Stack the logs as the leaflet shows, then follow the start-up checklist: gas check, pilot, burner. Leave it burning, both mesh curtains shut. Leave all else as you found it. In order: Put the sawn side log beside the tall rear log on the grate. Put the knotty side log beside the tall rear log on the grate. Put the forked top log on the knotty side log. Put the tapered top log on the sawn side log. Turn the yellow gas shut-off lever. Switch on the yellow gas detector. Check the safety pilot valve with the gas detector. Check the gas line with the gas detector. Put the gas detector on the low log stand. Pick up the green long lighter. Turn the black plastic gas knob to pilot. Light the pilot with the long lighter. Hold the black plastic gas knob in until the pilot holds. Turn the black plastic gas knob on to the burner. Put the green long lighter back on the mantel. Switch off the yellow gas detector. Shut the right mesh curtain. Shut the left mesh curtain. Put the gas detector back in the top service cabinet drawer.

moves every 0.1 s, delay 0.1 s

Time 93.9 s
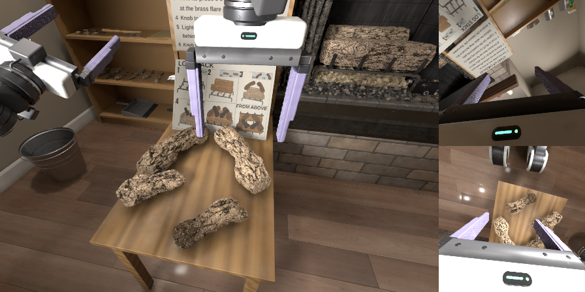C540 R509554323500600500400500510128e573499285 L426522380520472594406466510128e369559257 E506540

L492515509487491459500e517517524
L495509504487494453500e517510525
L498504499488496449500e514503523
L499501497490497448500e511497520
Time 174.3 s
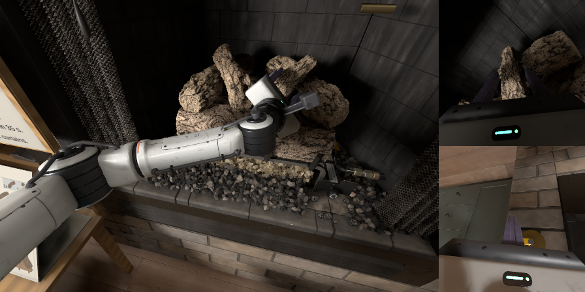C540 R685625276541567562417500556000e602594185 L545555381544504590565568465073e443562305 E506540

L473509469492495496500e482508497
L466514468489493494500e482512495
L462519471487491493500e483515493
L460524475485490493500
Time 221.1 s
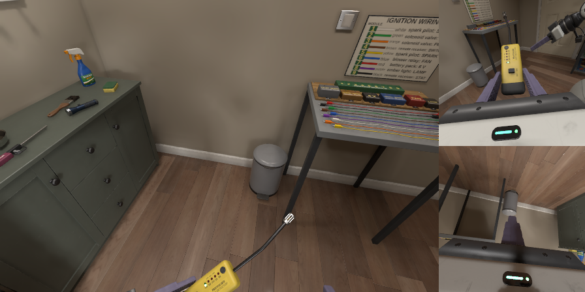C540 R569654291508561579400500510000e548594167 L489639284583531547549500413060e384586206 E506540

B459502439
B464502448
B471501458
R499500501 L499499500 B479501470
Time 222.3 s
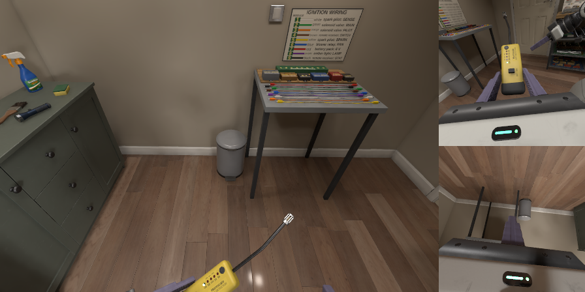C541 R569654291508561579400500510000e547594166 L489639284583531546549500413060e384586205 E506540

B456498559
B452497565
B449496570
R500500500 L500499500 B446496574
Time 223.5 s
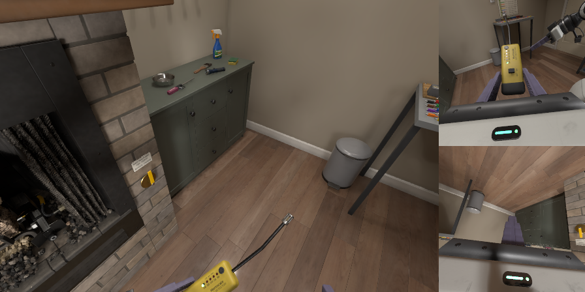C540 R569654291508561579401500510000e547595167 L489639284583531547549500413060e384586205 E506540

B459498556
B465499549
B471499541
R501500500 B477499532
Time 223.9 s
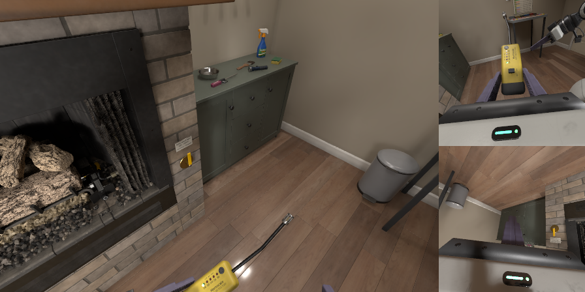C540 R569654291508561579401500510000e547595167 L489639284583531547549500413060e384586205 E506540

B483499523
B490500513
L502500501 B498500506
R500501500 B507500508
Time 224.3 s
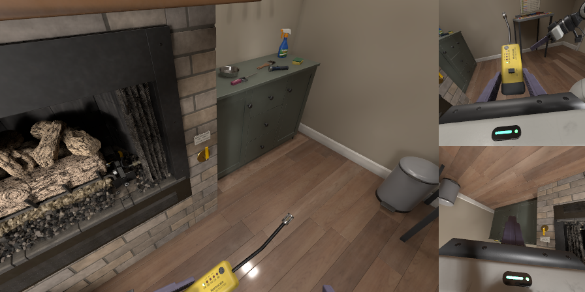C540 R569654291508561579400500510000e547595167 L489639284583531547549500413060e384586205 E506540

L500500501 B515501518
B522501530
B529501541
R500500501 L500499500 B537501550
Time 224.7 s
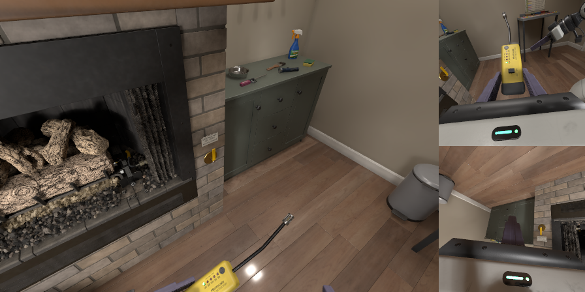C540 R569654291508561579400500510000e548594167 L489639284583531547549500413060e384586205 E506540

B543502558
B547503565
B551504571
R499500500 B554504574
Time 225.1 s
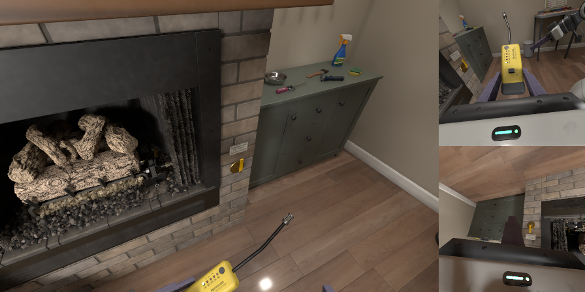C540 R569654291508561579400500510000e549595171 L489639284583531547549500413060e384586205 E506540

B556504576
B556504577
B556504577
B554504574
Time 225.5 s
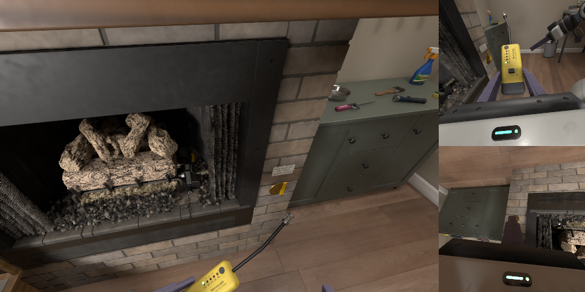C540 R569654291508561579400500510000e547595167 L489639284583531547549500413060e384586205 E506540

B550503569
B546503563
B541502556
B534502548
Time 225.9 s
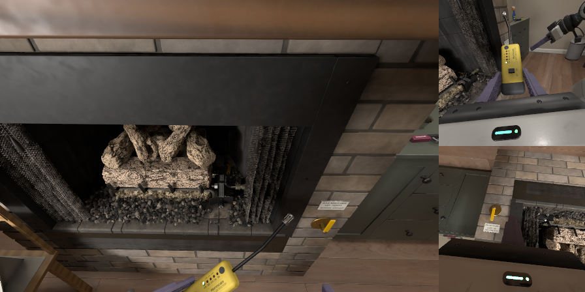C540 R569654291508561578400500510000e547595167 L489639284583531547549500413060e384586205 E506540

B527501538
B520501528
R501499499 B512500517
L501499500
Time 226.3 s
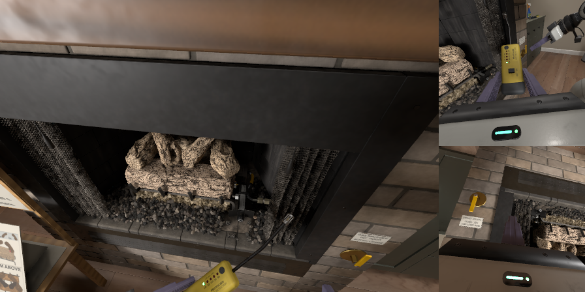C540 R569654291508561578400500510000e547595167 L489639284583531546549500413060e384586205 E506540

hold
hold
R500500500
hold
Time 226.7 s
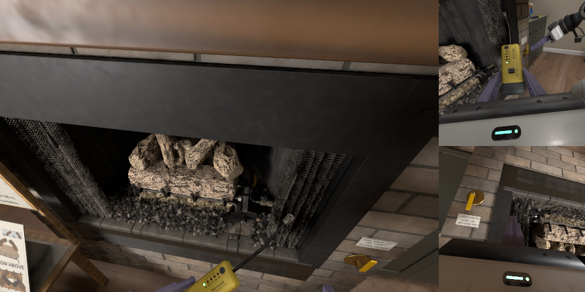C540 R569654291508561579400500510000e548594167 L489639284583531547549500413060e384586205 E506540

hold
E498499
E482491
E453477
E419461
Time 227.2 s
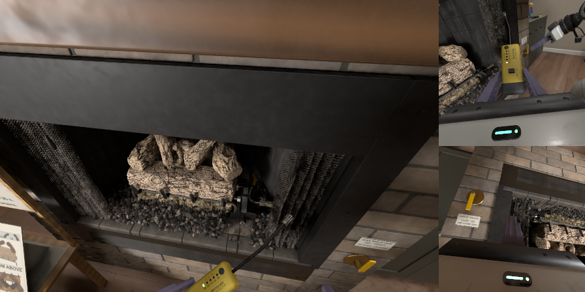C540 R568654292507561579400500508000e549595167 L488639283582531548551500414060e384586203 E505540

E389446
E370437
E362433
E368436
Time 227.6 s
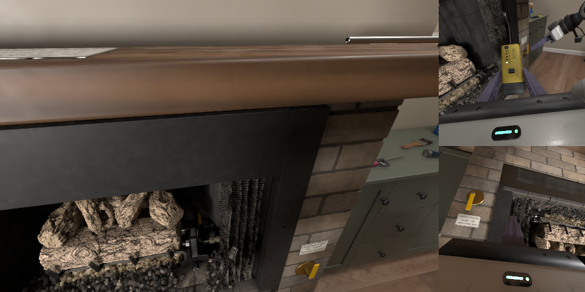C528 R537658313474561575406500467000e570599191 L467643272555531577581500442060e406591157 E481528

E387445
E418460
hold
hold
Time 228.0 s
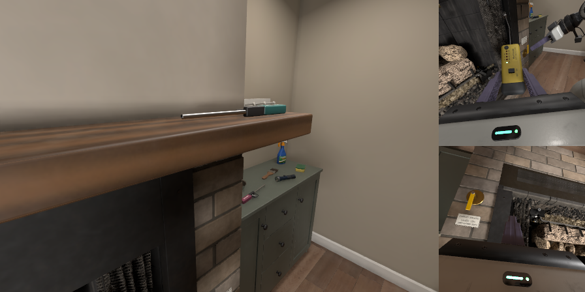C514 R490664319440561552435500424000e580604230 L450649250510531595599500490060e454596119 E451514

hold
hold
hold
hold
hold
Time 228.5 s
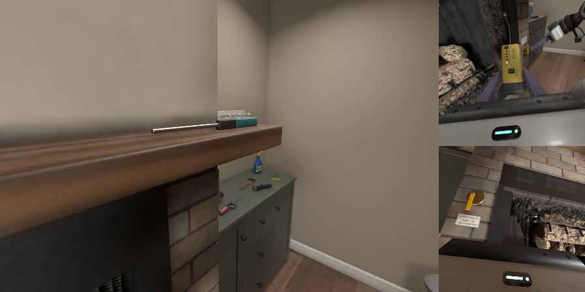C512 R484664319437561547440500420000e579605236 L449649246503531595600500497060e462597116 E447512

E503502
E520510
E550524
E584540
E613555
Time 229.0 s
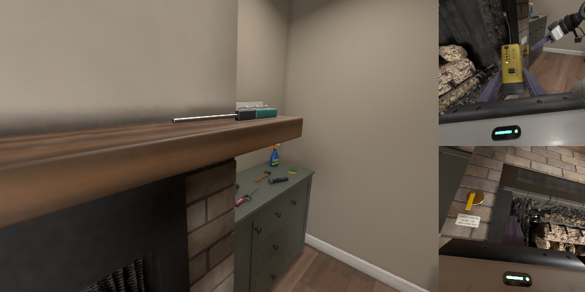C515 R495663320443561555431500428000e580604226 L451648252514531594599500485060e448595121 E454515

E632564
E638567
E630563
E610553
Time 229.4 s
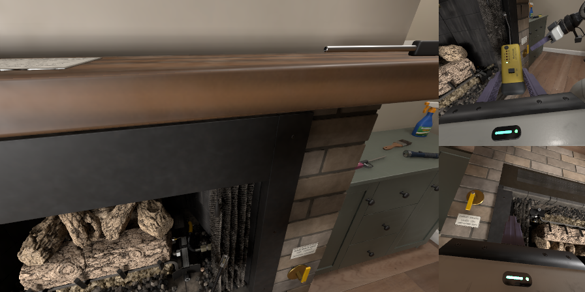C531 R544657309481561577403500476000e566598185 L472642276562531572576500435060e399590166 E486530

E578538
hold
hold
hold
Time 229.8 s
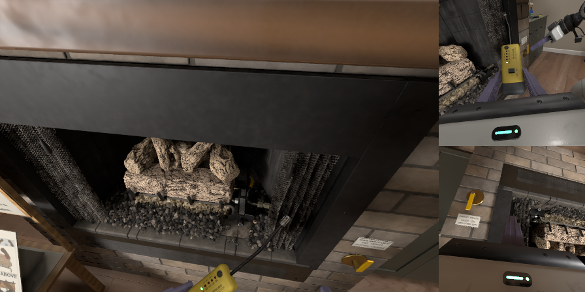C540 R568654292507561579400500509000e548595167 L488639283582531548550500414060e384586204 E505540

hold
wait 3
R500501500 L500500500
R500504500e500504500 L500504500e500504500
R500509500e500510500 L500509500e499509500
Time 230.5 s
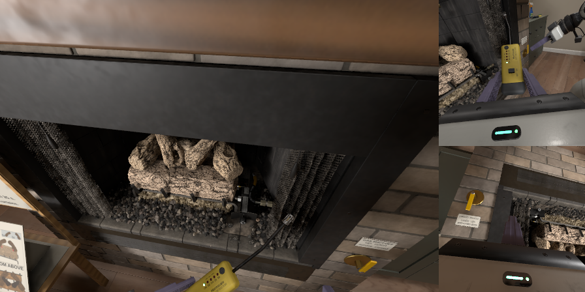C540 R569654291508561579400500510000e548594167 L489639284583531547549500413060e384586205 E506540

R500515500e500516500 L500514500e500515500
R500519500e500519500 L500519500e501519498
R500523500e501521501 L500523500e504523496
R500525500e501521501 L500524500e505524496
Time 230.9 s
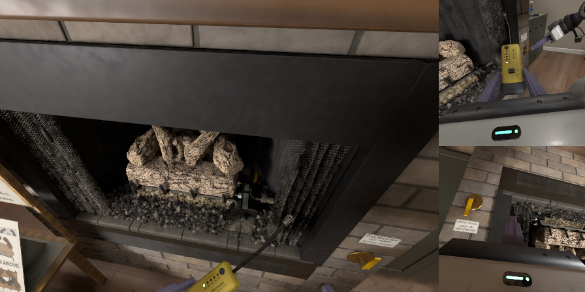C540 R569655291508561579400500510000e548595167 L489640284583531547549500413060e385587205 E506540

R500522500e500521500 L500522500e502521498
R500521500e500520500 L500521500e501521498
R500520500e500520500 L500519500e500520499
R500519500e500520500 L501518500e500520499
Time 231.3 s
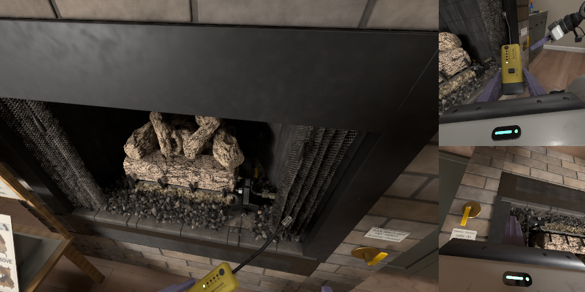C540 R569656291508561579400500510000e548594167 L489641284583531547549500413060e385586204 E506540

R500520500e500520500 L500519500e500520499
R500520500e500520500 L500519500e500520499
R500520500e500520500 L500519500e501520499
R500518500e500520500 L500518500e500519499
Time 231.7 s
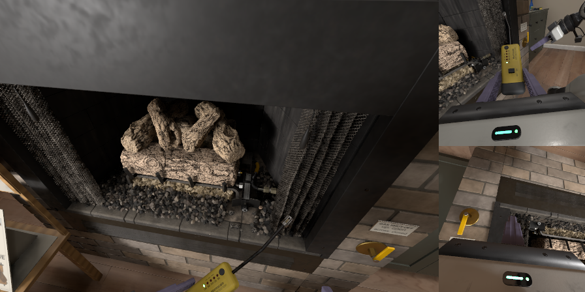C540 R569656291508561579400500510000e548594167 L489641284583531547549500413060e385586204 E506540

R500519500e500520500 L500519500e500520499
R500520500e500520500 L500519500e500520499
R500520500e500520500 L501519500e500520499
R500520500e500520500 L501519500e500520499
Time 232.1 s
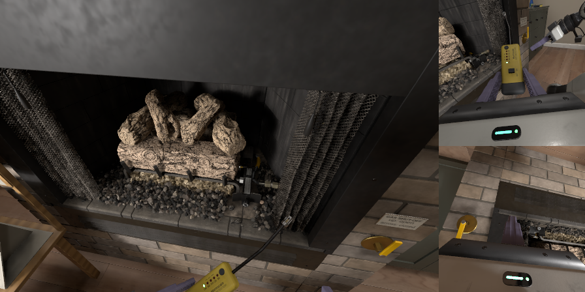C540 R569656291508561579400500510000e548595167 L489641284583531547549500413060e385587204 E506540

R500519500e499520500 L500519500e500520499
R500520500e500520500 L500520500e501520499
R500520500e500520500 L500519500e501520499
R500518500e499520500 L500517500e499519500
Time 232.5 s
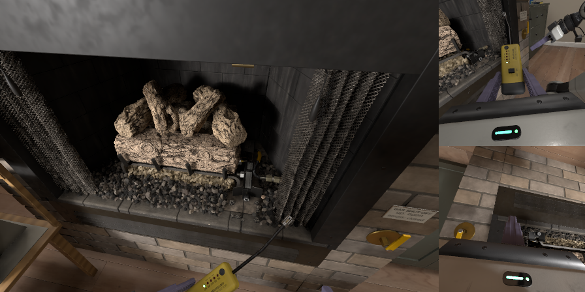C540 R569656291508561579400500510000e548594167 L489641284583531547549500413060e385586204 E506540

R500513500e498519499 L500513500e495516503
R500508500e499512499 L500507500e496510502
L500502500e499504500
Le502501498
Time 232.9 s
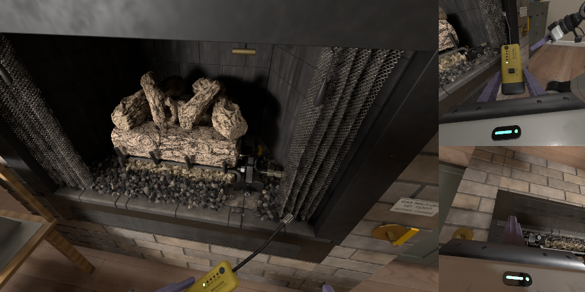C540 R569654291508561579400500510000e548594167 L489639284583531547549500413060e383586205 E506540

hold
hold
hold
L494498511496502501500
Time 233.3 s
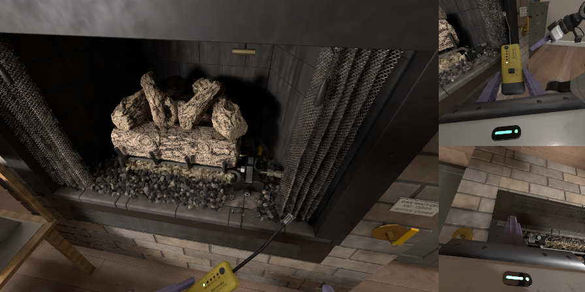C540 R569654291508561579400500510000e548594167 L489639284583531547549500413060e384586205 E506540

L488497522491504502500
L482496530487506502500e468473571
L479494535484507503500e478471563
L478492537483506504500e488476550
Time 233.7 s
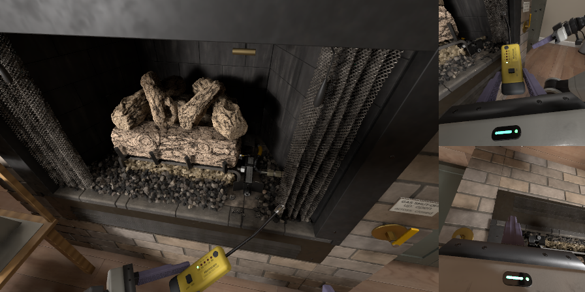C540 R569654291508561579400500510000e548595167 L483638293585540535543488411060e373579226 E506540

L479490537483505506500e495484538
L484486536484503506500
L488483534484501507500
L493480530485499509500
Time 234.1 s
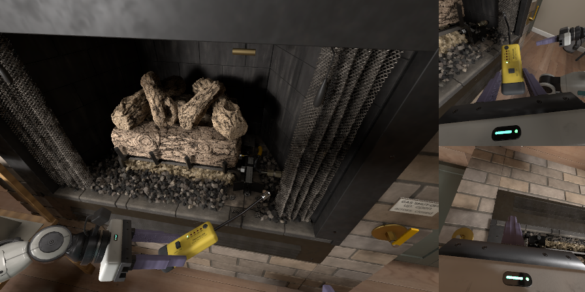C540 R569654291508561579400500510000e548594167 L474632311581557515539466414060e371571248 E506540

L497476527486497510500
L503473523487495510500
L508472518488493511500
L513471513489491511500
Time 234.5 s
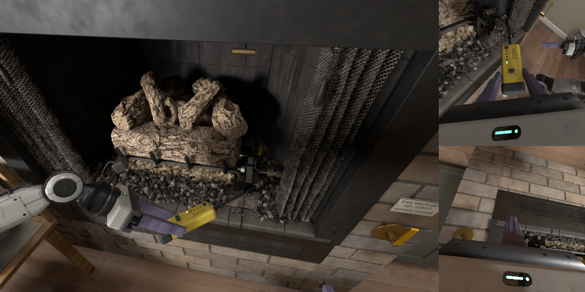C540 R569654291508561579400500510000e548594167 L474623320571570507549458424060e374571259 E506540

L517471509491490511500
L522472504492488510500
L524473500494486510500
L526475497495485509500
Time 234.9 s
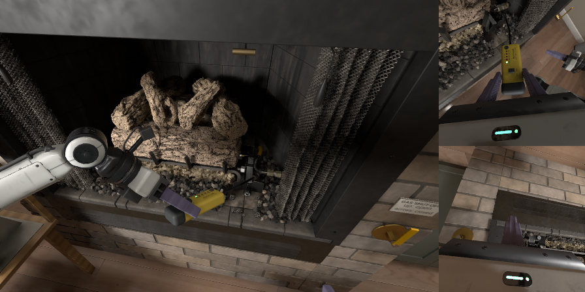C540 R569654291508561579400500510000e548594167 L482610323556583508568459439060e383570274 E506540

L528477495495485508500
L530481492496484507500
L532485490497484506500
L532494490497484504500
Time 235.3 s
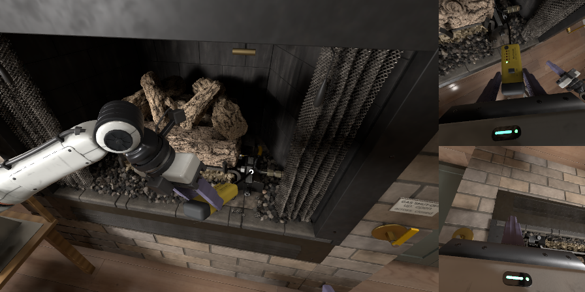C540 R569654291508561579400500510000e547594167 L495601320542590514585467460060e397568289 E506540

L529504493497485502500
L519511501499490500500
L510514510
L504515514
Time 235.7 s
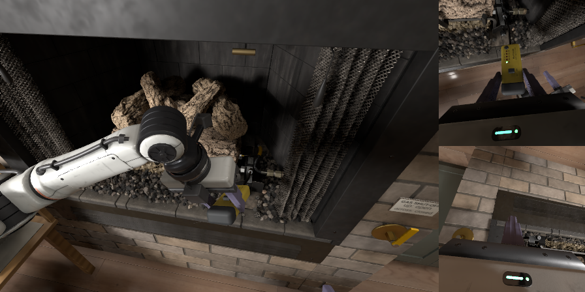C540 R569654291508561579400500510000e547594167 L505604320535592519592469477060e412570297 E506540

L502515514
L502513513
L502511512500499500500
L501506507
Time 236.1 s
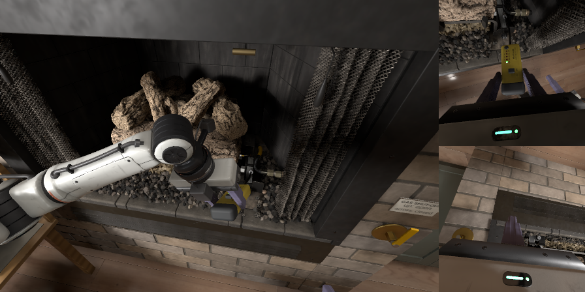C540 R569654291508561579400500510000e548594167 L507610325536592518592469477060e413572296 E506540

L500502502
hold
L500499500
hold
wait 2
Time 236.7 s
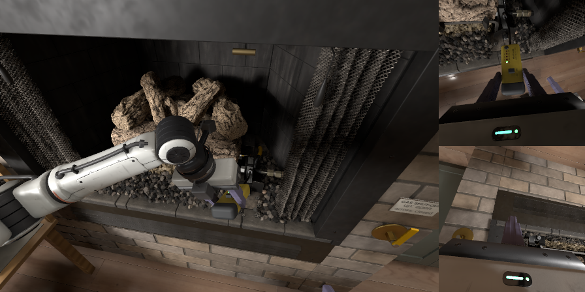C540 R569654291508561579400500510000e548594167 L507611327535592519592469478060e413573296 E506540

L501499500
hold
hold
hold
L500499500
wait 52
L507493502500505500500
L515488504500509500500
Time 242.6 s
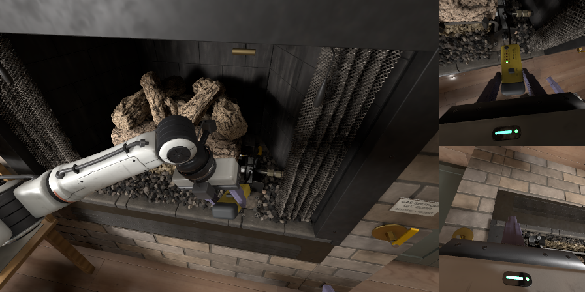C540 R569654291508561579400500510000e548594167 L507611327535592519592469478060e414573296 E506540

L518490505500510500500
L517496504501510500500
L514501504501509500500
L511503504501506500500
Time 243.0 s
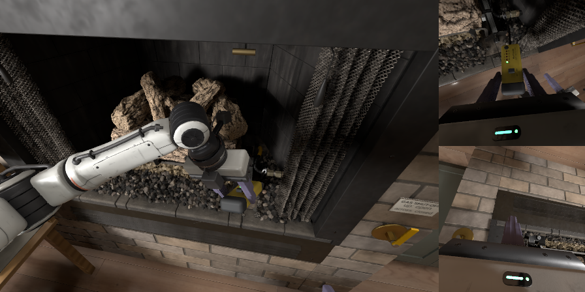C540 R569654291508561579400500510000e548594167 L514608329537592513588469465060e420570300 E506540

L506502502500503499500
hold
hold
L500500500
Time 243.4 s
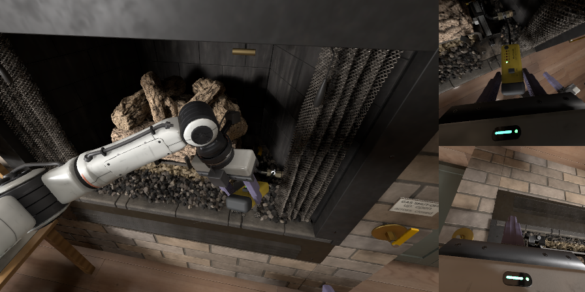C540 R569654291508561579400500510000e548594167 L517609330538592511586469459060e423570300 E506540

hold
hold
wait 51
R500500500500497496534 L490490493e490493500
R499499501499494491500 L480479486
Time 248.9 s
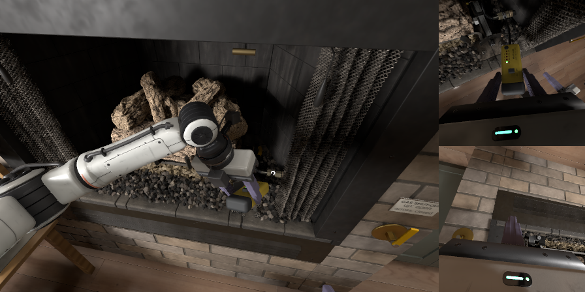C540 R569654291508561579400500510000e548594167 L517609330538592511586469459060e423570300 E506540

R498498501499492488500 L473470482500501499500
R498498502499491486500 L472465481500501497500
R498499502498490485500 L479458487500502492500
R498498503498489484500 L488455495499504487500
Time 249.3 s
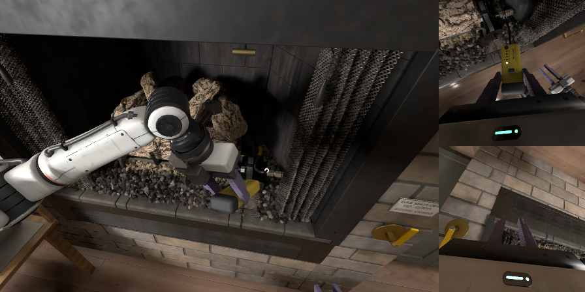C540 R568654292509561579402517498034e549595167 L506598323541591511585467459060e412566298 E506540

R498498503498489484500 L494456503499505483500
R498498502499490485500 L495459507500504482500
R498498502499490485500 L489464510500502482500
R497499502498490485500 L482469511500501481500
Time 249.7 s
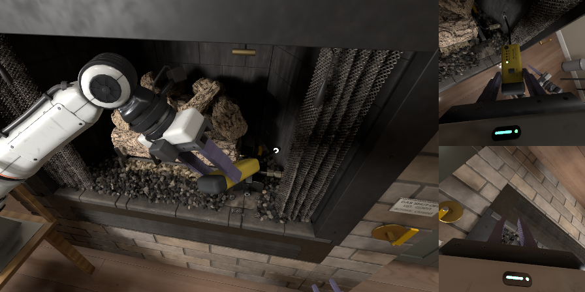C540 R567653293511560579410540482034e551595167 L502579323561579507572448454060e402565294 E506540

R498498502498490485500 L474474512501501481500
R498498502499490485500 L467479512502499482500
R498498503499489485500 L460486511502497482500
R498499503498489485500 L454493510502496483500
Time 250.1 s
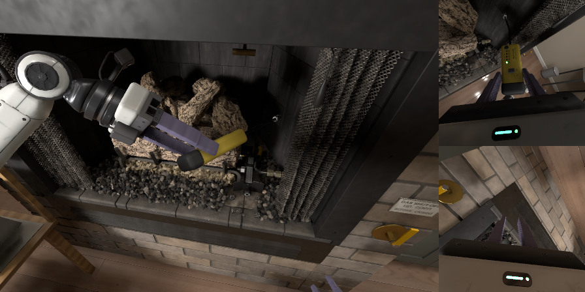C540 R566652294513560579426559468034e554596167 L491567328581559507555431453060e389569282 E506540

R498499502498490485500 L450500507503495484500
R498498502499490485500 L450505504503494486500
R498498502499490486500 L453509500503494489500e476496450
R498499502499491487500 L456512498503494491500e484501453
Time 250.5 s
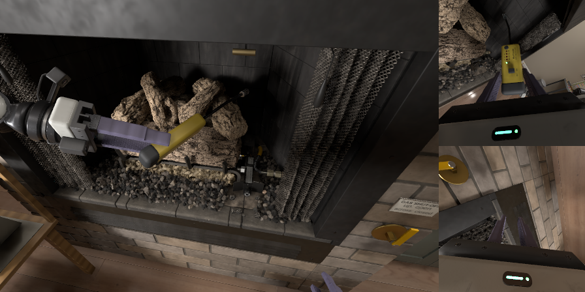C540 R566651295514558580447573456034e558596167 L470567331592536516539421453060e375572259 E506540

R498498502499491486500 L457515494503493491500e501524456
R497498502498490485500 L455519490503492491500e513537455
R498498503498490485500 L454522487503491493500e516534453
R498498503499490485500 L455523484503490494500e517527454
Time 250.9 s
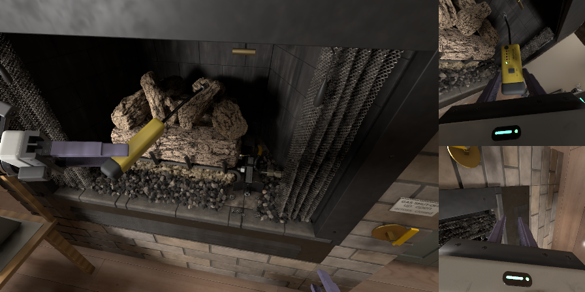C540 R564650296514557581471581448034e561597168 L450573329593522528533418453060e374580239 E506540

R497499502499490485500 L457523481503490495500
R498498502498490485500 L458523478504490497500
R498498502498490485500 L460524476504490498500
R498498503499490485500 L461524474503489498500
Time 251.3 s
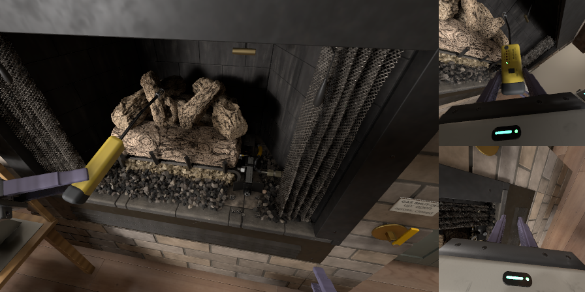C540 R563649297515555582503583444034e567597169 L428584319588513546536419454060e385591214 E506540

R497499503499489485500 L462523471503489499500
R497499502498490485500 L464523468503489500500
R498498502498490485500 L465522466503488501500e526501464
R498498502499490485500 L466521465502488502500
